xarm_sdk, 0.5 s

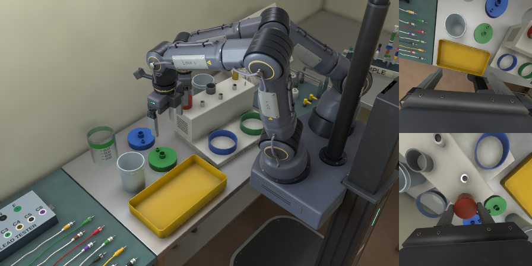R 527 136 185, -1 0 -100, -74 67 0, 54. L 351 379 317, 0 -1 -100, 17 -99 1, 110. Base. Camera -383 999 1121, 52 -54 -66, -72 -70 0
right.set_servo_cartesian([527.1, 136.0, 185.1, 179.8, -0.3, -131.9])
right.set_gripper_position(419)
left.set_servo_cartesian([350.5, 378.9, 317.1, 179.7, 0.1, 9.9])
left.set_gripper_position(850)
base.move(0.0, 0.0, 0.0)

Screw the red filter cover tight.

right.set_servo_cartesian([526.9, 136.3, 185.5, 180.2, 0.0, -131.9])
right.set_gripper_position(535)
left.set_servo_cartesian([350.4, 378.8, 317.1, 179.7, 0.1, 9.9])
base.move(-0.1, 0.0, 0.0)
